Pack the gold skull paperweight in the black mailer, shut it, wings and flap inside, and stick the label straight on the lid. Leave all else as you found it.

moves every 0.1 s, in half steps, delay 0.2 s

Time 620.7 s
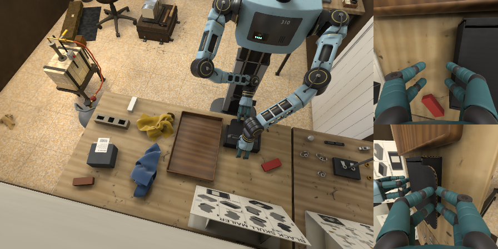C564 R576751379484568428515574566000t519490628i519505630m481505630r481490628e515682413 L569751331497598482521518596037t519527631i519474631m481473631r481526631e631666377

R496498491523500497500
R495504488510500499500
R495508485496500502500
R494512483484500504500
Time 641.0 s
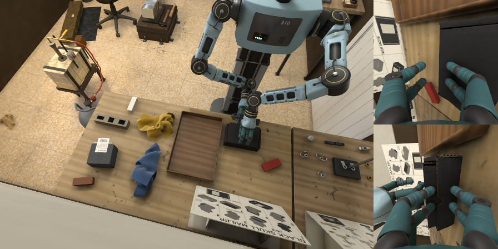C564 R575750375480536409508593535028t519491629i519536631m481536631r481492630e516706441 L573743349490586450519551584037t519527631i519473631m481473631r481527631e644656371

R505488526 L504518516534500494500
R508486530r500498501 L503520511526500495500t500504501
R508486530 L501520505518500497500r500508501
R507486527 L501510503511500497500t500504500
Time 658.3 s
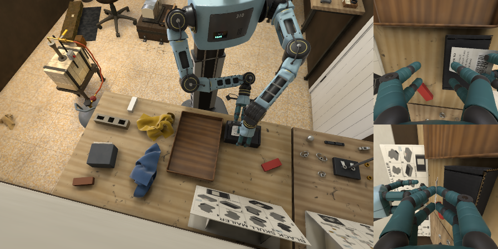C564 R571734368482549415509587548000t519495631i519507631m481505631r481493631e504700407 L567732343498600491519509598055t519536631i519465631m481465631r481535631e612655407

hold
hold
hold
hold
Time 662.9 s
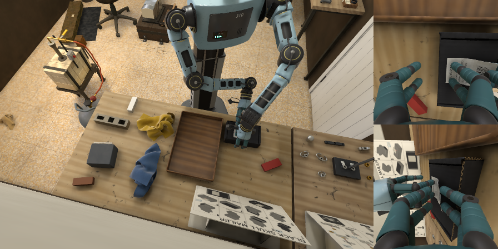C564 R572745369483550415509587549014t518485631i519515631m481519631r481485631e507702410 L568748347499600492519508598055t519536631i519465631m481465631r481535631e611664408

Rm500498499
R502494501m500497499
R501496503
R501496505m500497500
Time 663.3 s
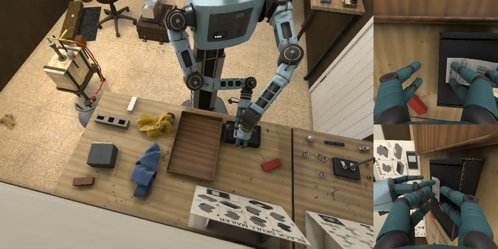C564 R572745369483550415509587549015t518485631i519515631m481519631r481485631e507702410 L568748347498600492519508598055t519536631i519465631m481465631r481535631e611664408

R502496508m500496500
R502498508
R502498508
R504498509m500497499 Lt500498500
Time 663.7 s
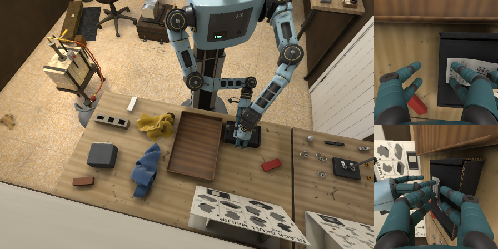C564 R572745370483550415509587549015t518485631i519515631m481516631r481485631e507702410 L568748347498600492519508598055t519536631i519465631m481465631r481536631e611664408

R503498511m500497499
R503498511
R505496512m500497499
R505496512m500497499
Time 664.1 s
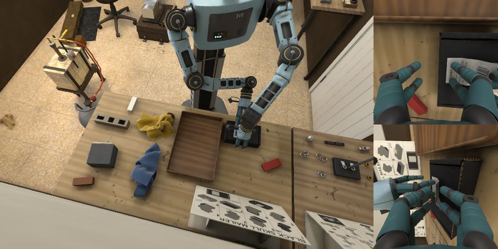C564 R572745371483550415509587549015t518485631i519515631m481516631r481485631e507702411 L568748347498600492519508598055t519536631i519465631m481465631r481536631e611664408

R505496512
R503498511 Lr500501501
R500500507m500500499
R500500504m500501501 Lr500501501
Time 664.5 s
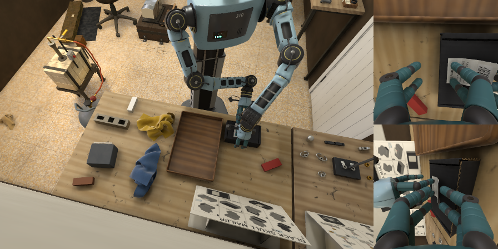C564 R573744373484550415509587549015t518485631i519515631m481513631r481485631e508702411 L568748347498600492519508598054t519535631i519465631m481465631r481536631e611664408

R500500504m500502501
hold
Rm500501500
hold
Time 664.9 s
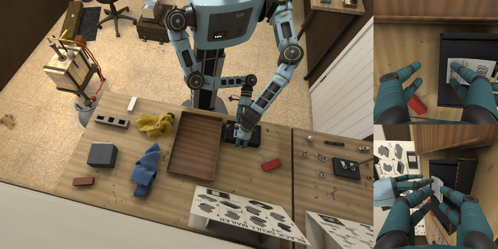C564 R573744373484550415509587549015t518485631i519515631m481515631r481485631e508702412 L568748347499600492519508598054t519535631i519465631m481465631r481536631e611664408

Lr500500501
hold
hold
R499500509503500499500
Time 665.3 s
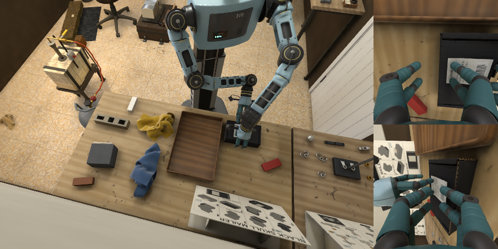C564 R573744373484550415509587549015t518485631i519515631m481515631r481485631e508702412 L568748347499600492519508598054t519535631i519465631m481465631r481536631e611664408

R498500520505500499500 Lt501500500
R497498533511500497500
R497500540515500497500 L500504500
R495506541518502497500 L498498499r500499500
R494516538516502496500 L499492497t499501500
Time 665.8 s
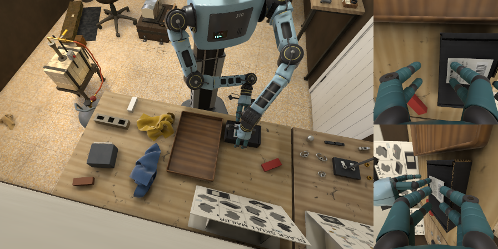C564 R573744377484554417510584553015t518485631i519515631m481515631r481485631e507703413 L568748347499600492519508598054t519535631i519465631m481465631r481536631e611664408

R490528529515500497500 L499488495
R488538521514500496500 L498488496
R490542513511500497500 L497494498
R492540507508500498500 L498502499
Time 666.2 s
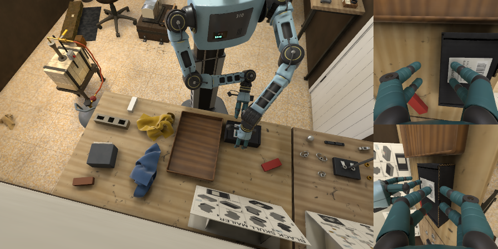C564 R572749383485563424512577562015t518485631i519515631m481515631r481485631e504705415 L568747346498600491519509598055t518536631i519465631m481465631r481536631e611663408

R496536500 L498508499
R496528495504500500500 L500510500
R499518495 L501508503
R499508495 L500504507
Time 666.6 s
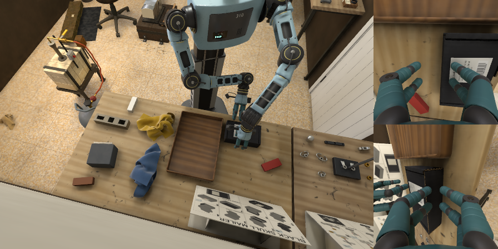C564 R571755384486566426512575565015t518485631i519515631m481515631r481485631e504706416 L568748345498600491519509598055t518536631i519465631m481465631r481536631e610664408

L504504514
L504504521500500500500
Rt501500500 L505504526
L504504528r500503500
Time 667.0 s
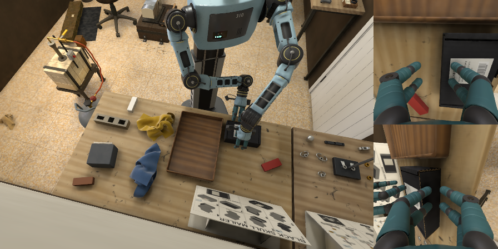C564 R570757383486567427512574566014t518485631i519515631m481515631r481485631e504706416 L568748346498600491519509598054t518535631i519465631m481465631r481533631e612664408

L506504529r500504500
L505504531
Rt500499500 L505504531r500504500
L505504531r500505501
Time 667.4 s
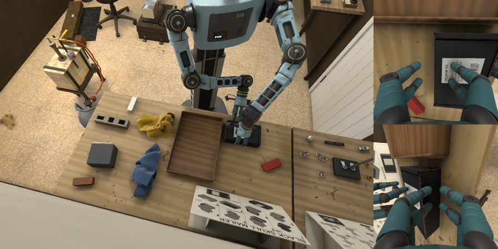C564 R571757383486567427512574566014t519485631i519515631m481515631r481485631e504706416 L569748351498600491519509598055t518535631i519465631m481465631r481533631e617662409

L505504531
L505504531
L505504531t501502501
L506504529502500501500
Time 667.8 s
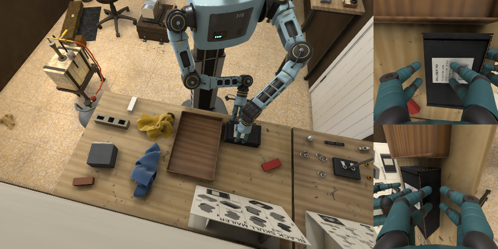C564 R570757383486567427512574566014t519485631i519515631m481515631r481485631e504706416 L570748356498600491519509598054t518535631i519465631m481465631r481535631e621661410

L506504529
L504504528
Rt499498500 L503504523t500502500
Rr500499500 L503504515
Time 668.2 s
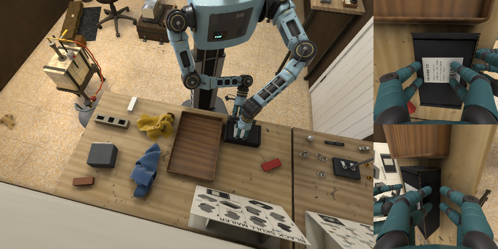C564 R571757383486567427512574566014t519485631i519515631m481515631r481485631e504706416 L571749361498600492519508598054t519535631i519465631m481465631r481536631e624660411

Lt499502500
hold
hold
R499496506 L501496503
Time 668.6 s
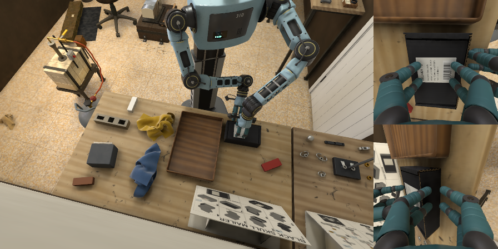C564 R570757383486567427512574566014t518485631i519515631m481515631r481485631e504706416 L572749363498600492519508598056t518537631i519465631m481465631r481536631e625660411

R497492512 L499488502t500499500
R495486520t501499501 L500474500r500502500
R493480528498500499500t501501500 L498460499498500499500r500499500
R484470532496500500500 L501446498r500498500
R473460531495500501500 L504436498
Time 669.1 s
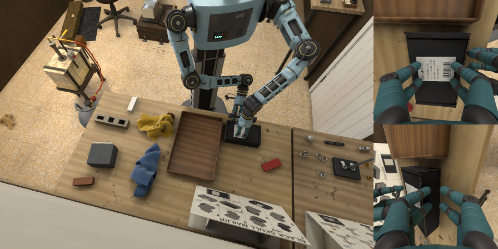C564 R570755385486567427512574566016t518483631i519515631m481515631r481485631e503706416 L572746362498600492519508598055t518536631i519465631m481465631r481538631e627658411

R465452528492500502500 L509430496
R463450527492502502500 L510430494
R469460521492502502500 L508444498
R478472515494502503500 L505460499
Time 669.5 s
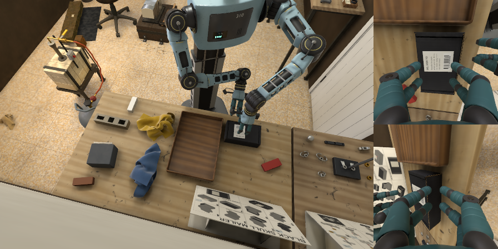C564 R566748390486564425512577563015t519485631i519515631m481515631r481485631e498707416 L573735362498600491519509598055t518536631i519464631m481465631r481536631e630652412

L502478501
R495494504
hold
hold
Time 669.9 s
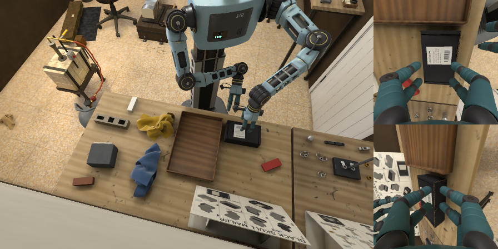C564 R562743392485562423512579561015t519485631i519515631m481515631r481485631e497707415 L574728361498600491519509598055t518536631i519464631m481465631r481536631e631650412

hold
hold
hold
L498500499
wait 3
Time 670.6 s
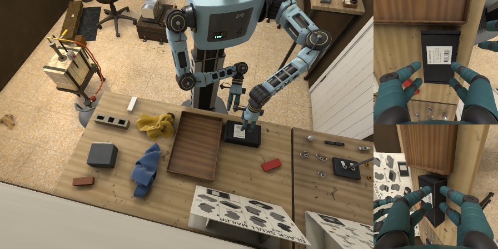C564 R562743393485562423512579560015t519485631i519515631m481515631r481485631e497707415 L574728361498600492519509598055t518536631i519464631m481465631r481536631e631650412

R485490494t500494500i500506500m500506500r500494500 L504492505t500506500i500494500m500494500r500505500
R467480485503500499500t500482500i500518500m500518500r500482500 L515484506497500501500t500512500i500487500m500487500r500512500
R442466473505500499500t500471500i500529500m500529500r500471500e437496484 L529472510i500488500
R424456463505500499500t500473500i500528500m500528500r500473500e418496487 L540464512497500501500
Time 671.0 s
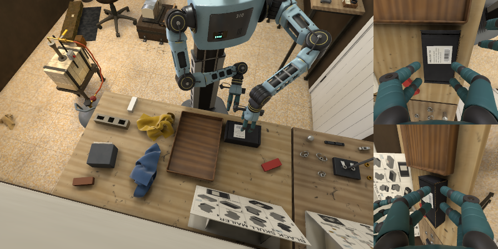C564 R559741391485563423512578561034t519474631i519525632m481524632r481475631e494707414 L576727361498600491519510598070t518543632i519457631m481458631r481542632e632649412

R414450457505500499500i500519499e409490486 L545460515497500501500
R410448457505500499500 L546460513497500501500
R408446456505500499500 L548460514497500501500
R408446456507502500500r500498500 L548460514497500501500
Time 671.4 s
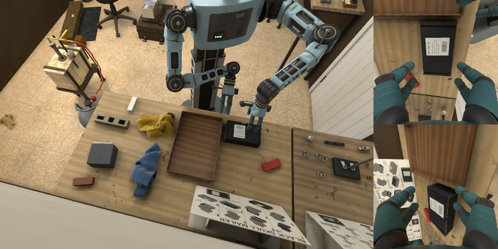C564 R546734384486566426512575565078t519452631i519547631m481547632r481454631e479705411 L583721363497599489519512598079t518548631i519452631m481452631r481548632e640645417

R409446454507502500500 L548458514e536472530
R412448456506502501500 L546460516498500499500e535474532
R426456464504502500500 L539466513498500499500
R443466474 L529474510
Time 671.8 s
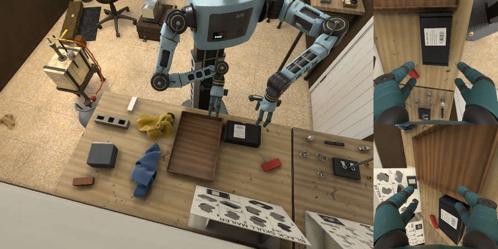C564 R530724376487570430513572568080t519452631i519548631m481548631r481452631e462698408 L591714365497599487519514597079t518548631i519452631m481452631r481548632e647641423

R467480485
R487490495500500500500 L508494502
hold
hold
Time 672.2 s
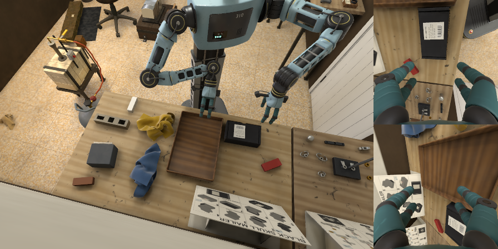C564 R522720372487571431514571570080t519452631i519548631m481548631r481452631e455694408 L595710366497599486519514597079t518548631i519452631m481452631r481548632e650639426

hold
hold
hold
hold
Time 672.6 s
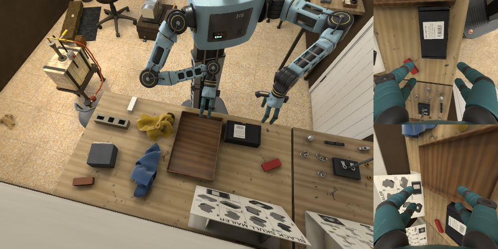C564 R522720372487571431514571569080t519452631i519548631m481548631r481452631e455694408 L595710366497599487519514597079t518548631i519452631m481452631r481548632e650639426

hold
hold
hold
hold
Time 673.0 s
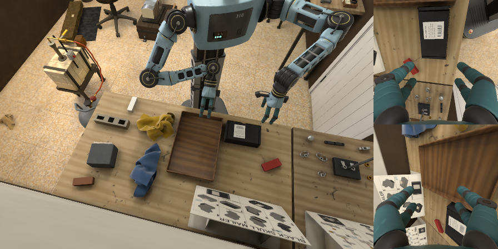C564 R522720372487571431514571569080t519452631i519548631m481548631r481452631e455694408 L595710366497599487519514597079t518548631i519452631m481452631r481548632e650639426

done
